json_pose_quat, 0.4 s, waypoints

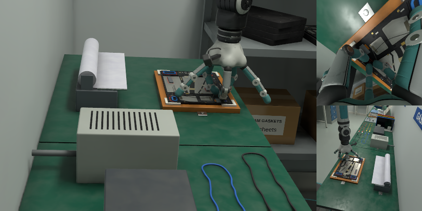R 395 225 19, 2 0 -100, 8 -100 0, 15, tips 0 -15 132, 111 -36 130, 10 13 133, -9 12 132, -112 -36 130. Base. Camera 503 1506 488, 4 -93 -37, -100 -6 6
{"arm": {"position": [0.395, 0.225, 0.019], "rotation": [0.001, 0.999, 0.042, 0.012], "gripper": 0.015, "thumb": [0.000, -0.015, 0.132], "index": [0.111, -0.036, 0.130], "middle": [0.010, 0.013, 0.133], "ring": [-0.009, 0.012, 0.132], "little": [-0.112, -0.036, 0.130]}, "base": [0.000, 0.000, 0.000]}

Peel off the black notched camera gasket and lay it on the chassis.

{"arm": {"position": [0.395, 0.225, 0.017], "gripper": 0.020, "thumb": [0.000, -0.018, 0.132], "index": [0.111, -0.036, 0.129], "middle": [0.013, 0.016, 0.132], "ring": [-0.010, 0.013, 0.132], "little": [-0.112, -0.036, 0.129]}}
